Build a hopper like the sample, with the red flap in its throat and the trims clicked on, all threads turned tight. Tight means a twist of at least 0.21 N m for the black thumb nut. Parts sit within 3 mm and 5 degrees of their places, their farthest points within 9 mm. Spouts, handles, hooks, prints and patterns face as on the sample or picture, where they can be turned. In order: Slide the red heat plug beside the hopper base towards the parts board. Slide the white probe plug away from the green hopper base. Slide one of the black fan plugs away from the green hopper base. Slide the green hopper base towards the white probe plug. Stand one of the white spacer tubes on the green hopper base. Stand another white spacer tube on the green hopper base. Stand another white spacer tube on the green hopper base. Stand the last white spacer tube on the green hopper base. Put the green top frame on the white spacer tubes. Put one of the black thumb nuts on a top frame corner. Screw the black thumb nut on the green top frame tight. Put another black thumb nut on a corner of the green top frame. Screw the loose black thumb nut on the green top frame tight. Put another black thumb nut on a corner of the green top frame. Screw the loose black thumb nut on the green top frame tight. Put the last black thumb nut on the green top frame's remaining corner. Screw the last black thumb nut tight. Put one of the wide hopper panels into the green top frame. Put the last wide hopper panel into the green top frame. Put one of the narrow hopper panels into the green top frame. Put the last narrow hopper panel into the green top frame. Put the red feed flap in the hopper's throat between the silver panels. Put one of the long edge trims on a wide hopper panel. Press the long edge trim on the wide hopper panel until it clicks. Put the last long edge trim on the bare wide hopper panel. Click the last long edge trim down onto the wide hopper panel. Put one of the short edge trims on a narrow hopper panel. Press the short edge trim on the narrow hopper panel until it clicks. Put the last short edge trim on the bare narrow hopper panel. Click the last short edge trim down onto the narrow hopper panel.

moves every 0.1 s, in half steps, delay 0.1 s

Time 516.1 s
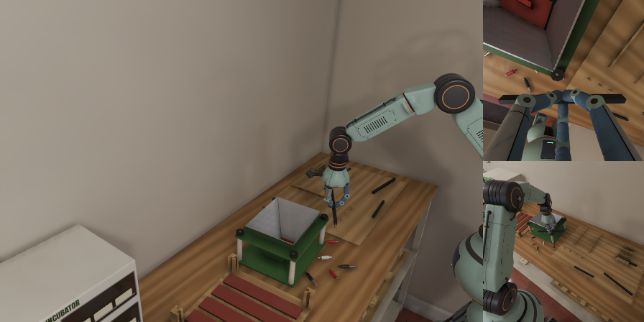C527 R581689540503600505566494574005t500490645i506501645m486507646e651584520

R421484430501532503500
R425486434501532503500
R429486436502530501500
R443490448502524501500i487498493m515491492
R461494465501516503500
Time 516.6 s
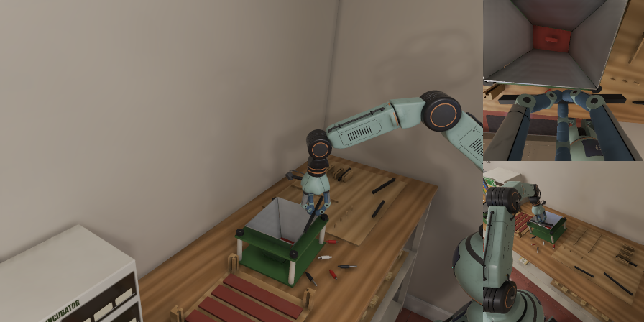C527 R561685521505600506585493552005t500490645i506502645m486507646e639596512

R481496484501508503500i488495492m515493492
hold
hold
hold
hold
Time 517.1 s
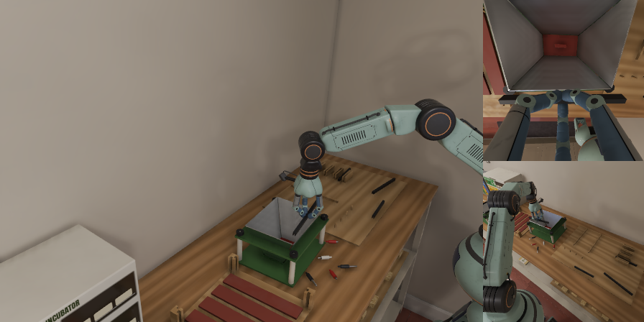C527 R557684518504600506588494547005t500490645i506501645m486507646e638598511

R504514500
R506528501
R505530503
R504524502
R502520501
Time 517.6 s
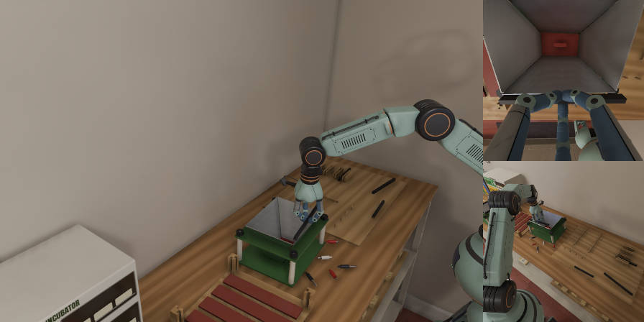C527 R559690518504600506588494547005t500490645i506501645m486507646e638598511

R500516500
R500510500
R500506500
hold
R503504499
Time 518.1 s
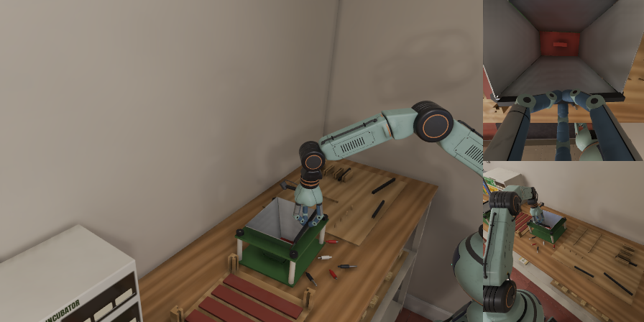C527 R559693518504600506588494547005t500490645i506501645m486507646e637599511

R504504497
hold
R503502499
R504504497
R504504497
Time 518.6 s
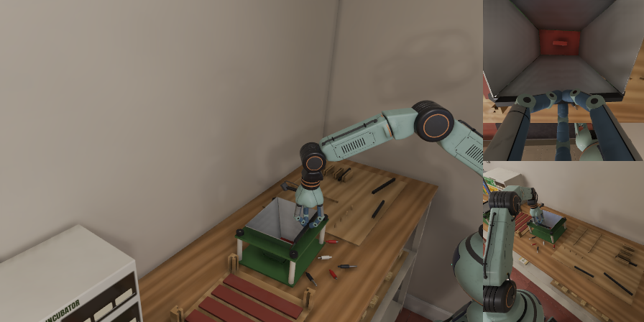C527 R559693518504600506588494547005t500490645i506501645m486507646e637599511

hold
hold
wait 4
R503502499506500510500t500505498i490497495m513494494
R505502498513500520500t500504499i492498496m511495495
R509500495514500522500t500503499i493498497m510495496
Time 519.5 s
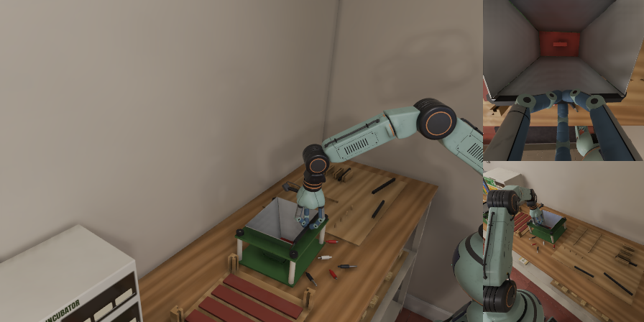C527 R560694518497599511588498547006t500491645i506501645m485507647e640595510

R506502496514500522500t500502499i493499497m510496495
R503504499511500519500t500502499i494499497m509496496
R501504498509500513500t500502499
Rt500501499i496500498m507497496
R500502500m507497497
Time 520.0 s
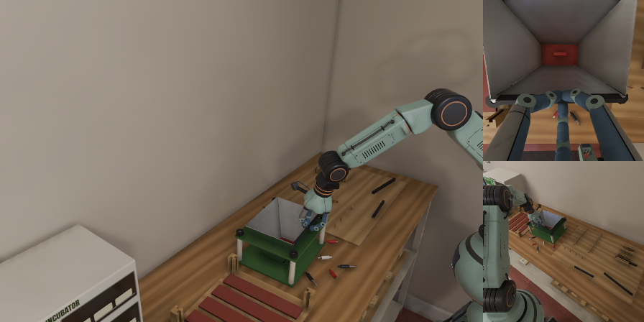C527 R560695517482596520588507547006t500490645i507501645m485507647e645589507

R500502500500500500500
Rt500501500
R500500500
hold
Rt500501500i497500499m506498497
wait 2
Rt500499500i498501499m506498498
Rt500496501i502504500m503499499
Rt500493501i507506501m500501499
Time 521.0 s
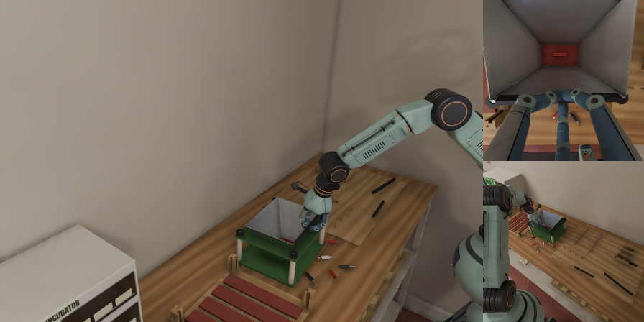C527 R560695517482596520588507547008t500489645i507502646m485508647e645589507

Rt500493501i509507501m499501499
Rt500495500i508507501
Rt500498500i504503500m499501500
R500494500i501501500
R503482499
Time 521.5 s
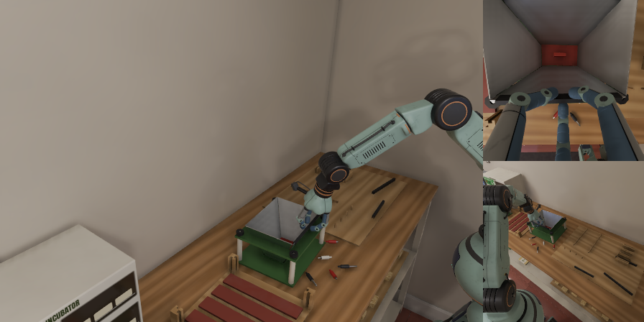C527 R560695517482596520588507547021t500481646i516509646m484509646e645589507

R506470496497500501500
R507466495494500499500
R508468493489500499500
R508472493487500500500
R507478495489500499500
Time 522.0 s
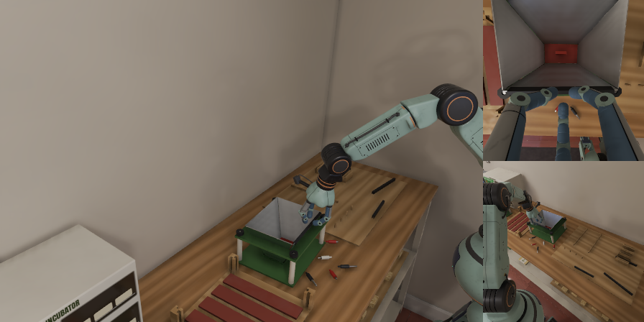C527 R562687516482597514588510546021t500481646i516509646m484509646e650584509

hold
hold
hold
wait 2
Rt500505500i496498500m504498500
hold
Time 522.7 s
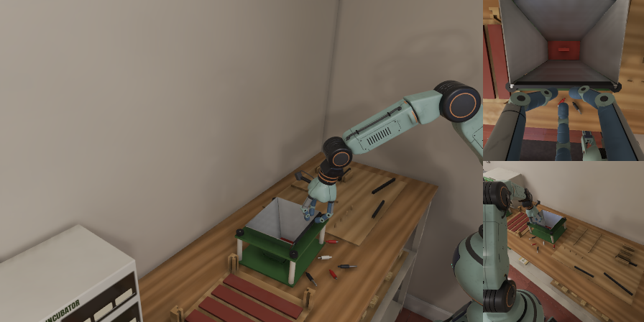C527 R563685515482598511588511546021t500482646i516509646m484509646e650583509

Rt500505500i496498500m504498500
Rt500505500i496498500m504498500
Rt500505500i496498500m504498500
Rt500505500i496497500m504498500
Rt500505500i496497500m504497500
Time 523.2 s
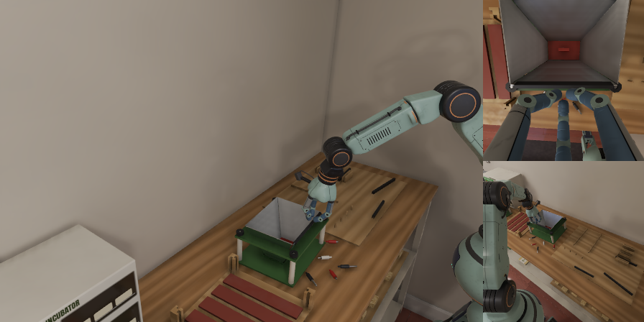C527 R563685515482598511588511546006t500490647i510506647m490506647e650583509

Rt500505500i496497500m504497500
Ri496497500m505497500
Ri497498498m503498498
Rt500506497i494496496m506496496
Ri494496496
R500506500i494496497
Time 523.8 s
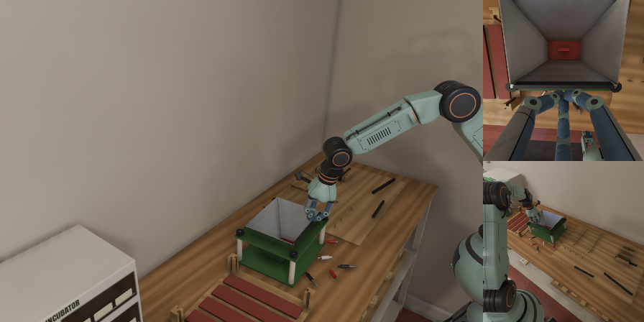C527 R563685515482598511588511546000t500494647i507504647m493504647e650583509

R503520499
R503528499
R502528501
R499524502
R496518503i495497497m505497497
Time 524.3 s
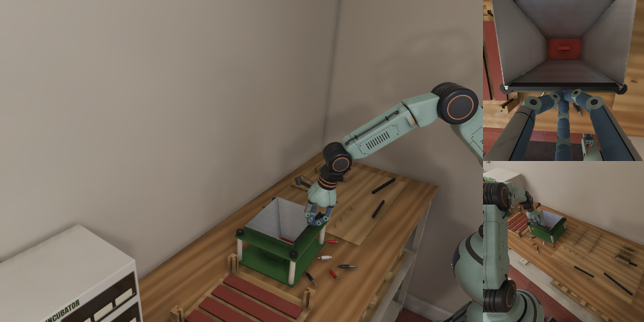C527 R563691515483598511588511546000t500494647i507504647m493504647e648586509

R494514504
R494514504t500505497
R496514503t500506497i492495496m508495496
R496518503t500511494i486491491m514491491
R496518505t500514492i482488488m518489488
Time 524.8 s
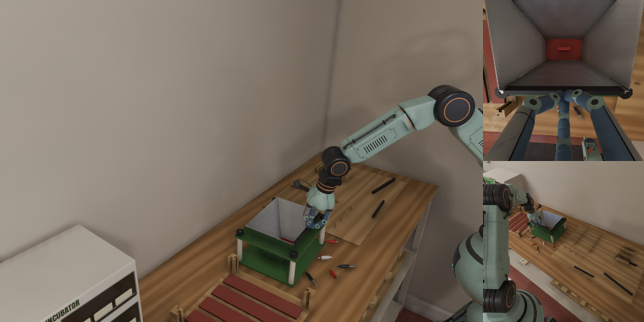C527 R562693516482598511588511546000t500495646i506505646m494505647e647587509

hold
R498514504
R502506501
R504494500
R505478498
R506464496
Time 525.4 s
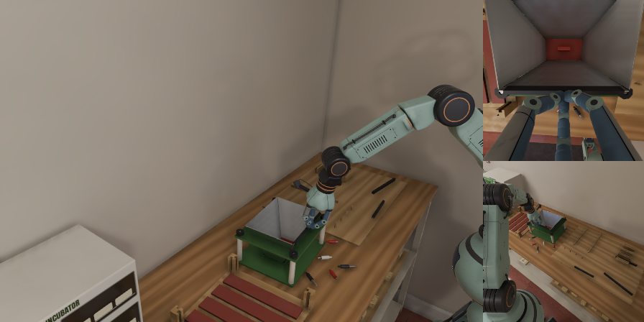C527 R562692516482598511588511546000t500495646i505504647m494504647e648586509

R504460497
R500470500
R497486501
R500496500
hold
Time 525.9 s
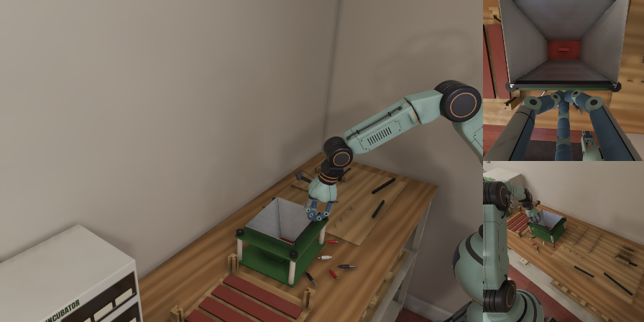C527 R563685515482598511588511546000t500495646i505504647m494504647e650583509

Rt500508496i490493494m510494494
Rt500504499i496497498m504497498
Rt500503498
hold
Rm505497497
R508502506t500502498i497498497m503499497
R522506519500502500500t500494500i504502499m496503499
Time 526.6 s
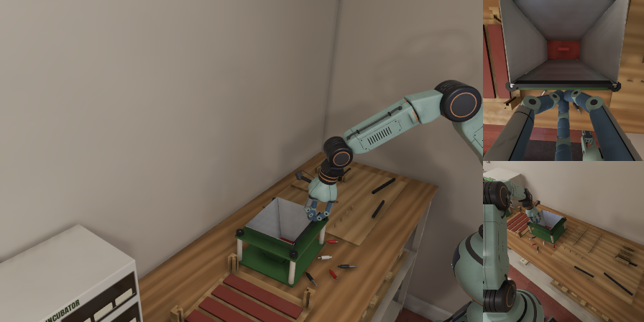C527 R564685516482598511588511546000t500493647i506504647m493504647e651583509

R541510535498502499500t500486500i512507500m489507500
R560514550497504496500t500484500i514508500m487508500
R571516559497504496500
R576518564497504496500i505503500m495503500
R579518565497504496500t500499500
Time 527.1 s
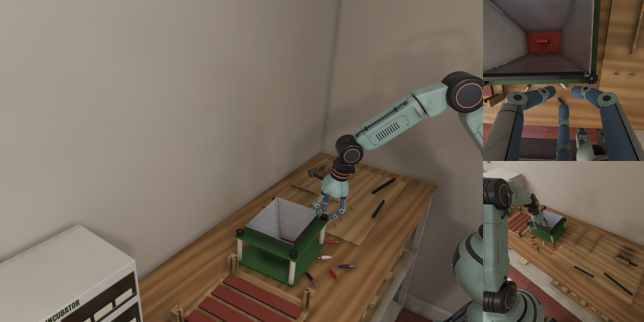C527 R580689529485598509590510543031t500476646i520512646m480512646e659577516

R579520565495504496500t500501500i500499500m500499500
R578520567495504496500t500501500
R578518567498504495500
R579518565498504495500
R579520565497504496500
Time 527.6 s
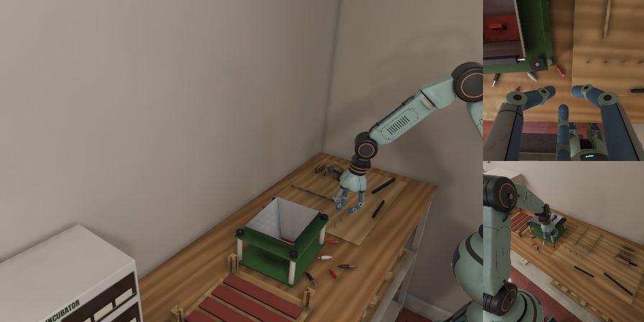C527 R602694548488599506592509539030t500477646i520511646m480511646e668572524

R580520568497504496500
R578518569498504495500
R575518570498504495500
R573520574496504494500
R570520574496504494500
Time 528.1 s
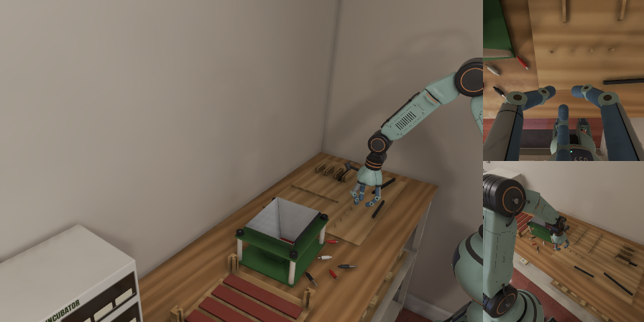C527 R623700567492600503593507535030t500477646i520511646m480511646e674572533

R567520577498504495500
R563520580498504495500
R560520583497504496500
R556520585497504496500
R554520586498504495500
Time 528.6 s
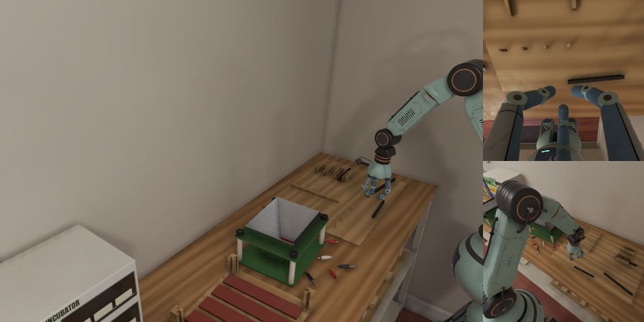C527 R640705589495600500595505532030t500477646i520511646m480511646e678576547

R553520588498504495500
R549520591500504496500
R547520590500504496500
R548520593498504495500
R546520592498504495500
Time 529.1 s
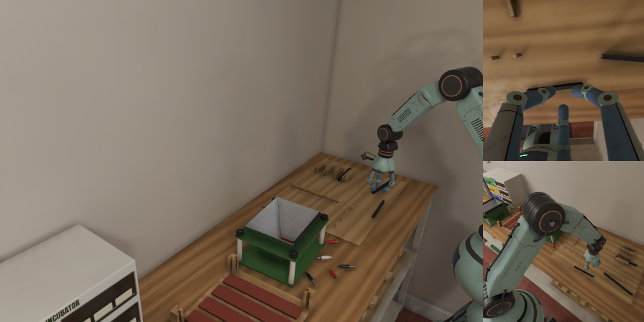C527 R653711614499600497596502528030t500477646i520511646m480511646e681586562

R548520593498504495500
R549520591499504497500
R548520593499504497500
R547520590498504495500
R545518585498504495500
